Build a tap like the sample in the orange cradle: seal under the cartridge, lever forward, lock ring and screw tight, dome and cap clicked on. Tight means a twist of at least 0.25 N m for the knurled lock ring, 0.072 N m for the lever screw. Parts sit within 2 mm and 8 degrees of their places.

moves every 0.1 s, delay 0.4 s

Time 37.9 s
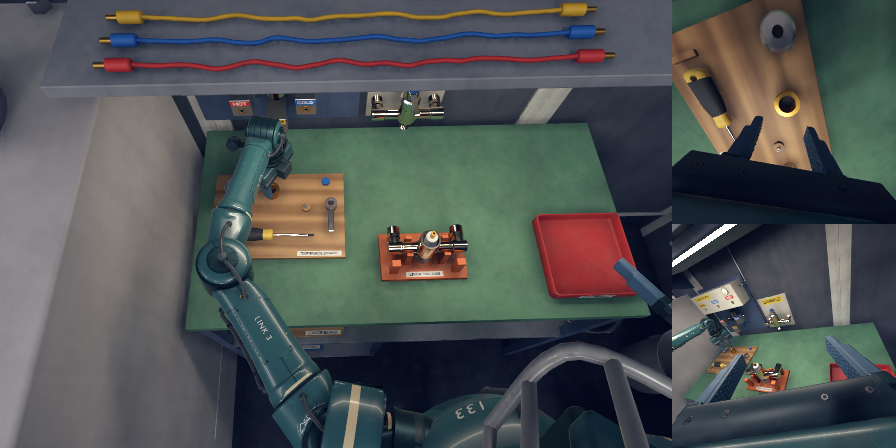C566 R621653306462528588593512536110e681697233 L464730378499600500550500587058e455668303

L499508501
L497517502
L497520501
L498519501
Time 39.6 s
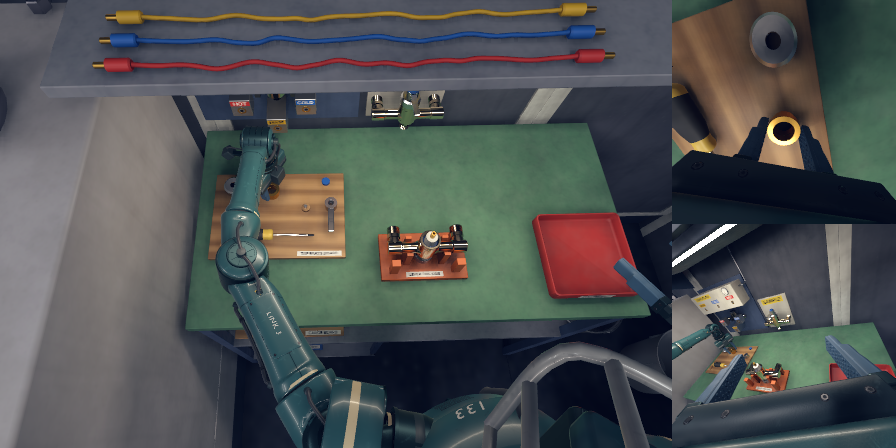C566 R621653306462528588593512536110e681697233 L461742381500600500548500588043e460674307

L501479500
L506473498
L511473495
L513481494
L512491494
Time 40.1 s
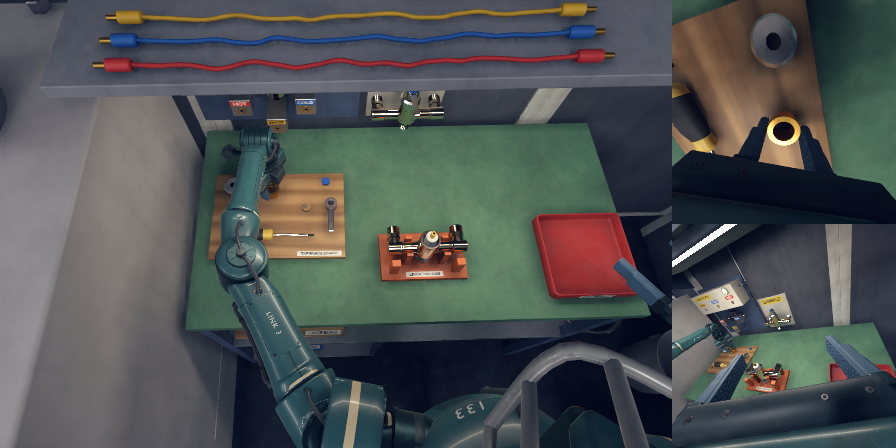C566 R621654306462529588593512536110e681697233 L460740381500600500548500588042e460673306

L508498497
hold
hold
hold
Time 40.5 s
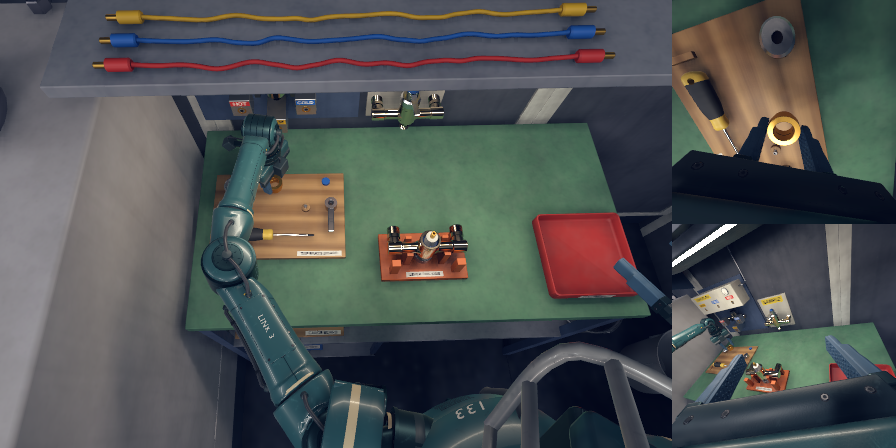C566 R621653306462528588593512536110e681697233 L464730379500600500548500588042e456668304

L513494494
Re500499500 L528488488e492490494
L541482482500501500500e492488494
L549480478e495489496
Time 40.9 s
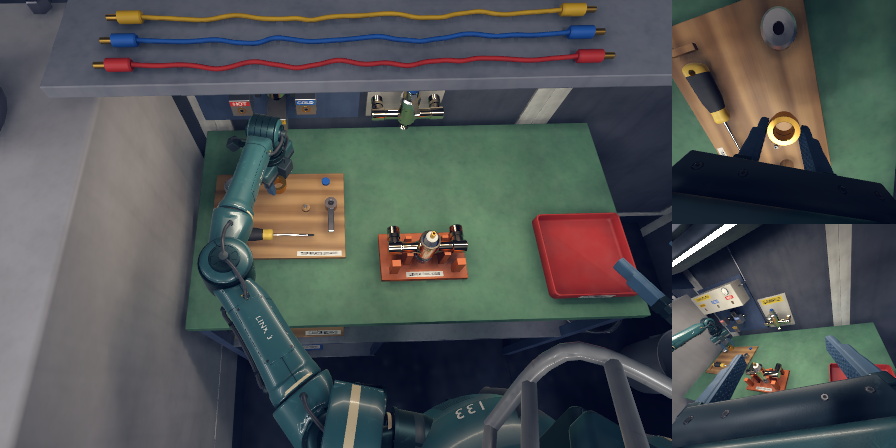C566 R621653306462528588593512536110e681697233 L466729378500600500548500588042e455668304

L552479477e499491499
L553478477e503489501
L553478477499500499500
L554478476
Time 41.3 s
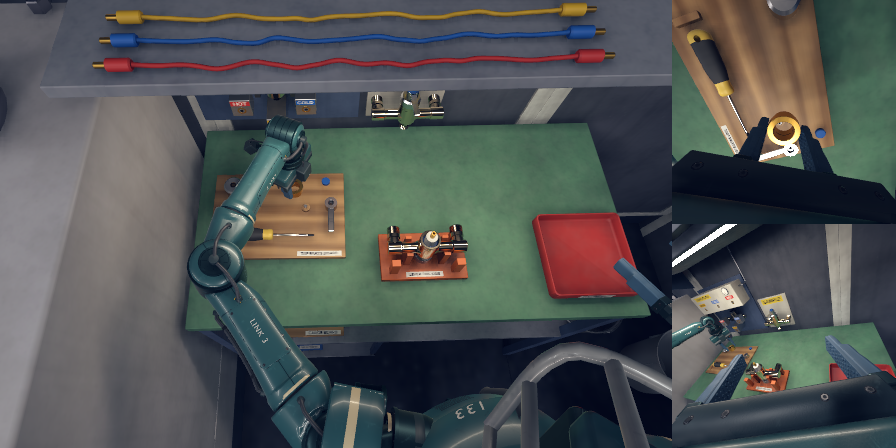C566 R621653306462528588593512536110e681697233 L479724372499600500548500587042e453665302

L555478476
L555480476
L555483476500501499500
L554485476
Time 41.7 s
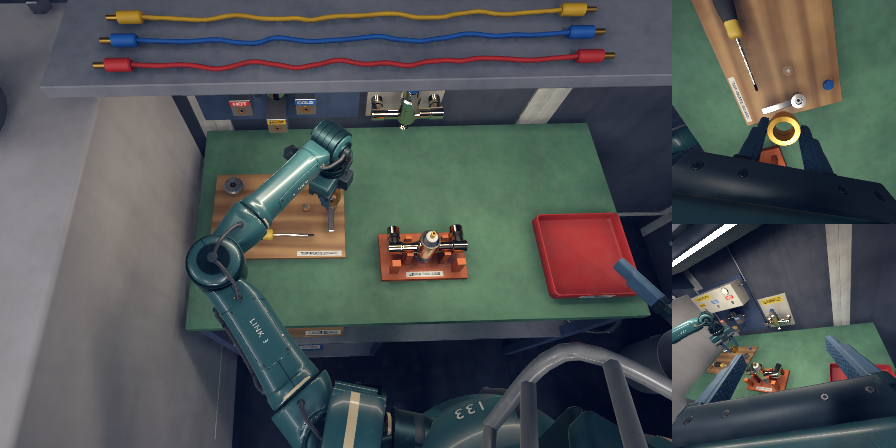C566 R621653306462528588593512536110e681697234 L502715361499600500548500588042e453660302

L554488475
L556491475
L555496475e535491513
L550498477
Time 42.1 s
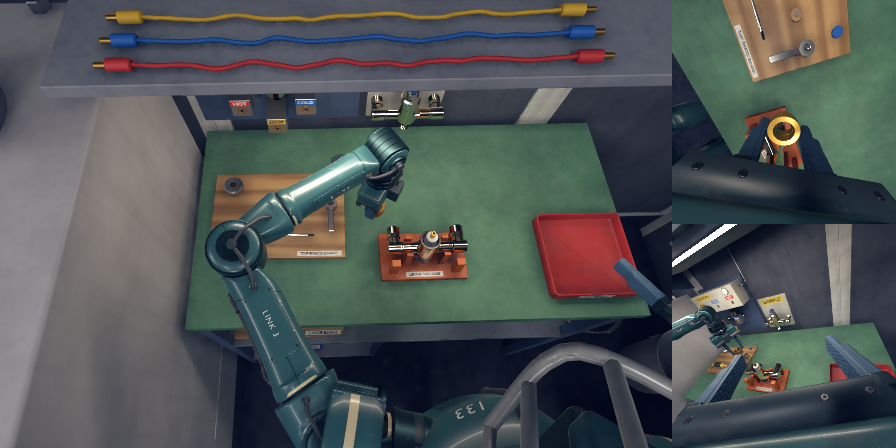C566 R621653306462528588593512536110e682697234 L525707350500600500549500587042e461656307

L539499482
L526499488
L513500494
L504500499
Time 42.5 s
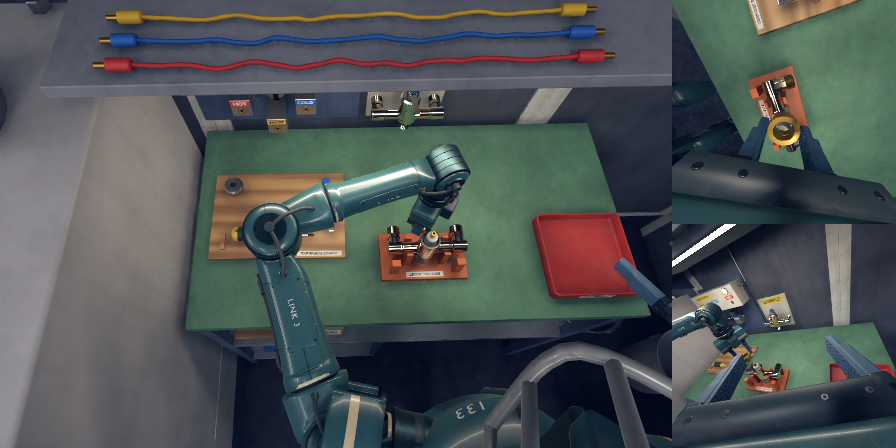C566 R621653306462529588593512536110e681697233 L549704338500600500549500587042e476653313

hold
hold
L491504504
L484509508499500500500
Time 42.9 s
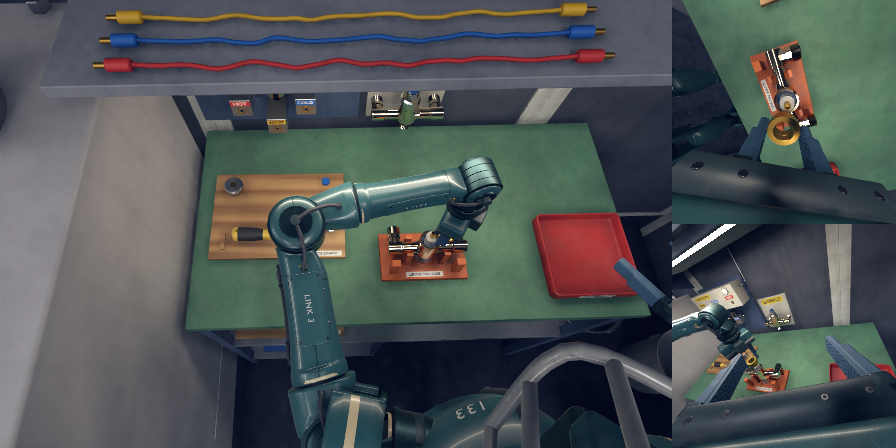C566 R621654306462528588593512536110e681697233 L558704333500600500549500587042e485652315

L487516507
L495522503
L500521500
L500517499
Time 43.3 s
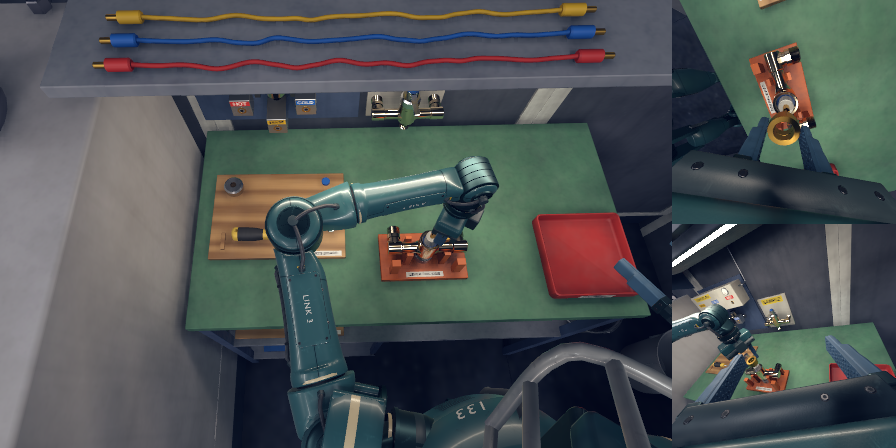C566 R621653306462528588593512536110e681697233 L556705335500600500549500587042e484652315

L500513499
L500510500
L500505500
hold
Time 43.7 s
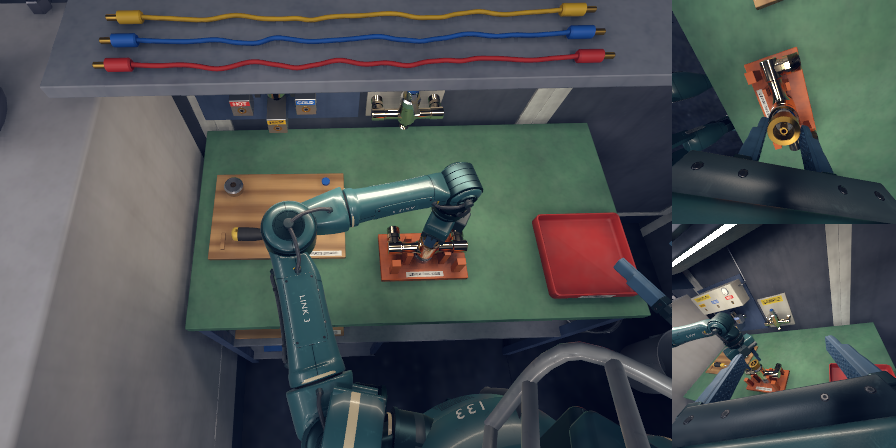C566 R621653306462528588593512536110e681697233 L554714336500600499549501587042e482656315

hold
L500502500500525500500
L500502500500549500500
L500502500501559500500
L499502500501559500500
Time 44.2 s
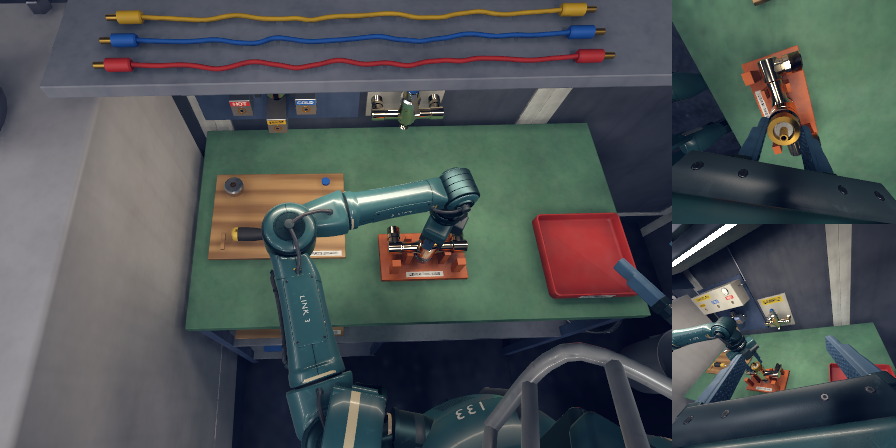C566 R621653306462528588593512536110e681697233 L554717336500600499549500587042e481658315

L499502500500560500500
L499502501500560500500e500501500
L499502501500559500500
L499502500500559500500
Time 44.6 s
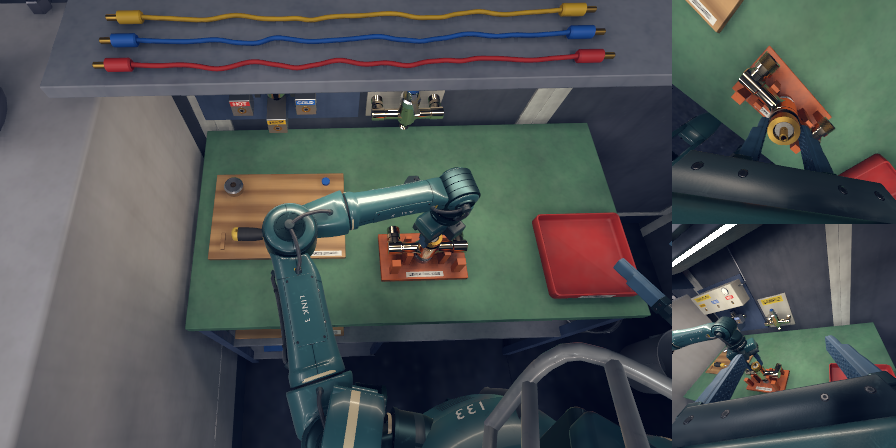C566 R621653306462528588593512536110e681697233 L554717336500600500588500547042e482659315

L499502500500559500500
L499502500500559500500
L499502501500559500500
L499502501500559500500
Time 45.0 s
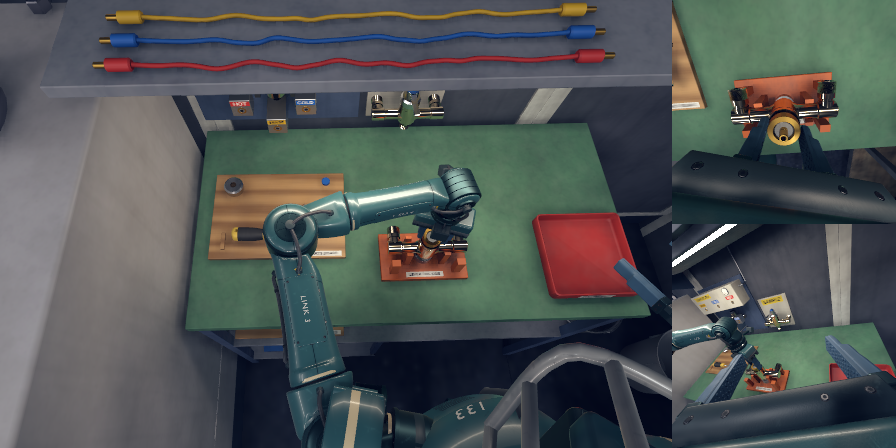C566 R621653306462528588593512536110e681697233 L554717336499600500592500460042e482660315

L499502501501560500500e499501500
L499501501501559499500
L499501501500559500500
L499501501501559500500
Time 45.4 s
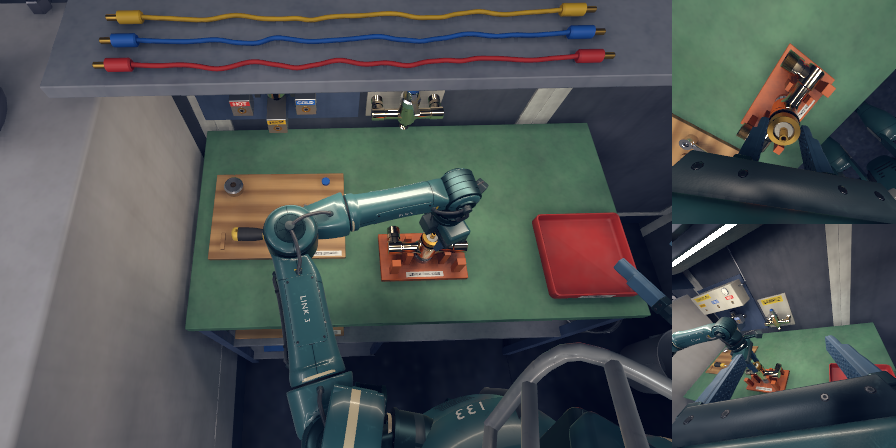C566 R621653306462528588593512536110e681697233 L554717336499600500528500404042e482661315

L499501501501560500500
L499501501501560500500
L499501501501559500500
L500501501500559500500e501498500
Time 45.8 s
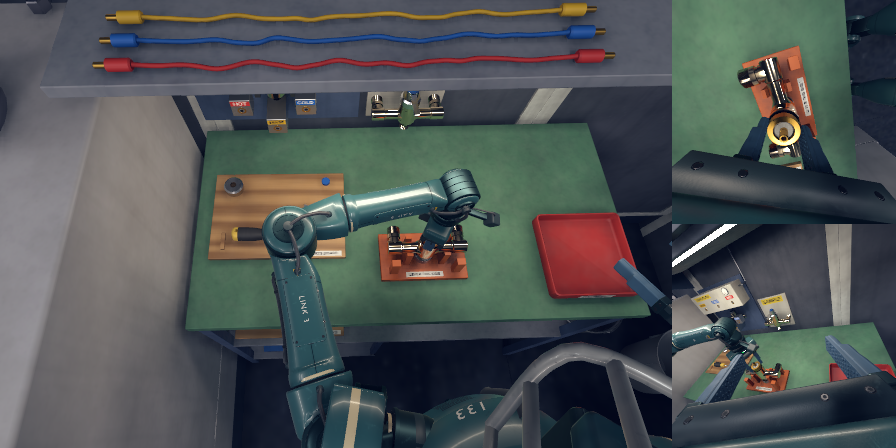C566 R621654306462528588593512536110e681697233 L554717336500600500443500418042e481662315

L500501501500559500500
L500501501500559500500
L500501501501559500500
L500501500501555499500
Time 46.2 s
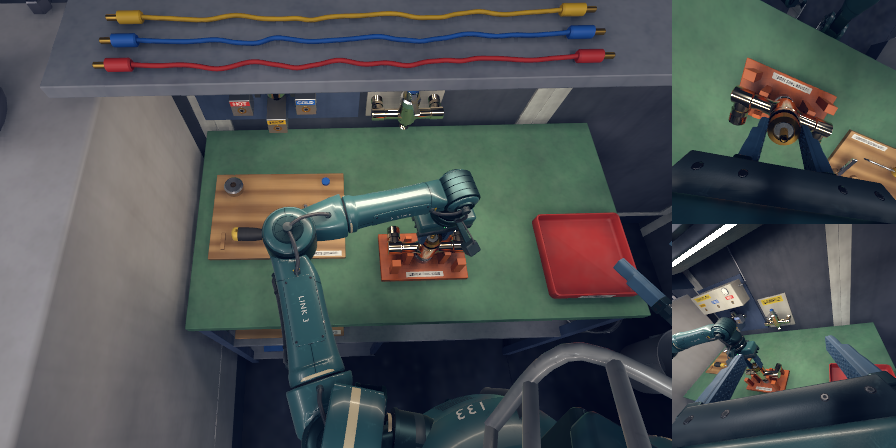C566 R621653306462528588593512536110e681697233 L554717336500600500400500493042e481663315

L500501500500534500500
L500501500500513500500
hold
hold
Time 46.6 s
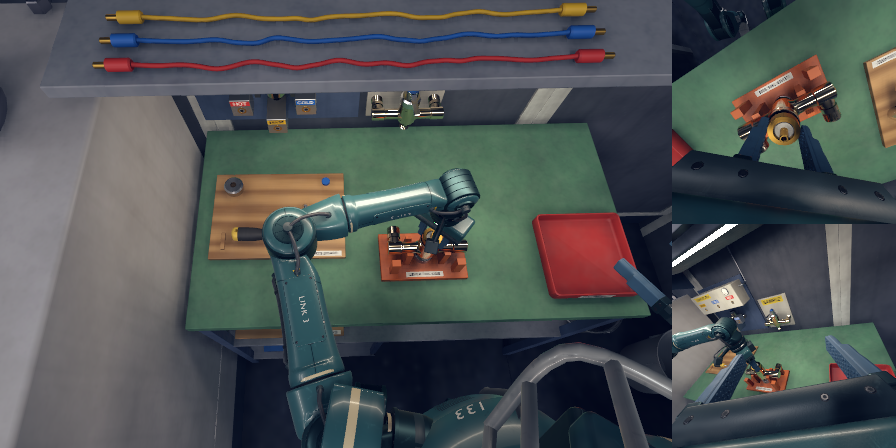C566 R621653306462528588593512536110e681697233 L554717336500600500424500565042e481663315

L500501500500500500514
L500501500500500500507
hold
hold
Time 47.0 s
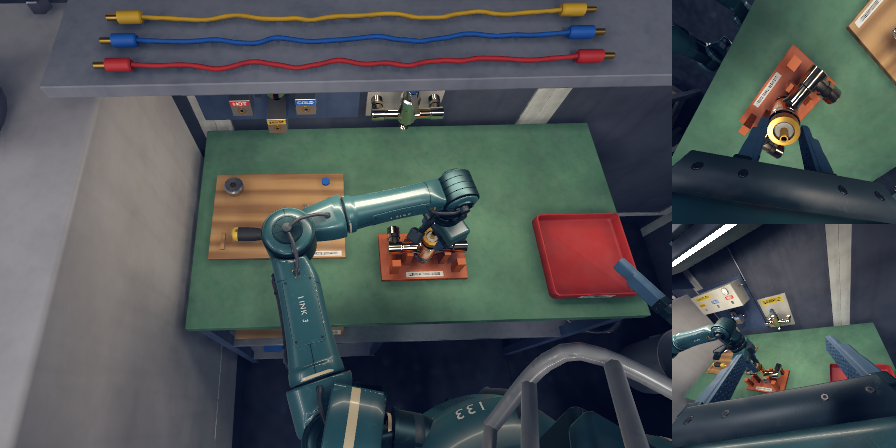C566 R621653306462528588593512536110e681697233 L554717336501600500456500590042e481664315

L500500500500496500500
L500500500500477500500
L500500500500456500500
L500500500500447500500
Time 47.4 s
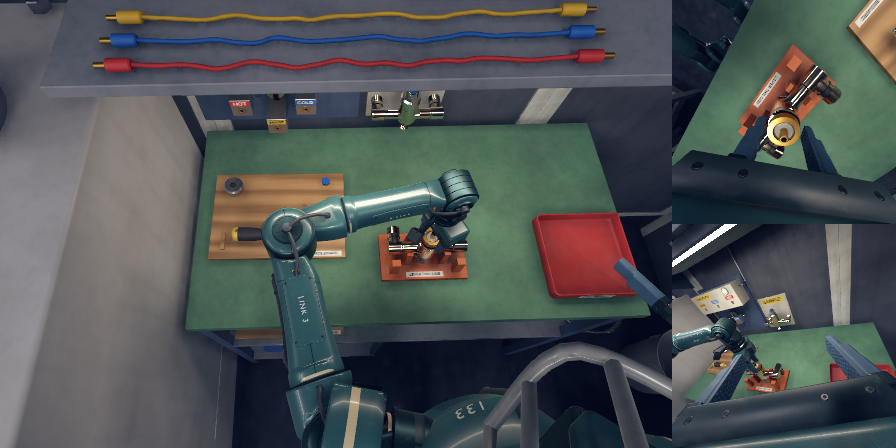C566 R621653306462528588593512536110e681697233 L554717336501600500457500590049e481664315

L500500500499445500500e501495500
L500500501499445500500
L501499501500445500500
L501500500500445500500
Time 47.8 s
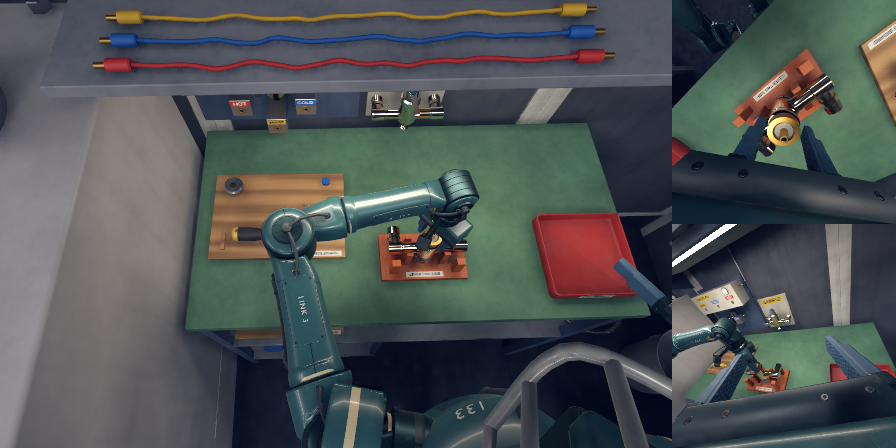C566 R621653306462528588593512536110e681697233 L554717336501600500437500577049e481664315

L500500500500445500500
L500500500500445500500
L500500500500445500500
L500500500500445500500
